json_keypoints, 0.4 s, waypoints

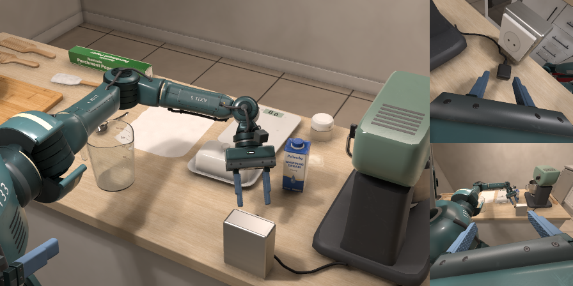R 295 -62 410, -10 94 -33, 98 15 13, 110. L 371 507 70, 41 -59 -69, -82 -58 0, 51. Camera 808 -402 967, -41 70 -59, 87 50 -2
{"right": {"points": [307.4, -174.2, 449.9, 231.6, -71.3, 402.0, 359.1, -51.9, 418.5]}, "left": {"points": [321.3, 577.3, 153.0, 341.9, 486.2, 69.8, 399.8, 526.9, 69.7]}}

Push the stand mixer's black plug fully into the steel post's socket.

{"right": {"points": [307.4, -174.3, 449.9, 231.6, -71.4, 402.0, 359.1, -52.0, 418.5]}, "left": {"points": [333.7, 546.3, 119.2, 356.9, 455.8, 37.0, 410.9, 493.8, 36.9]}}
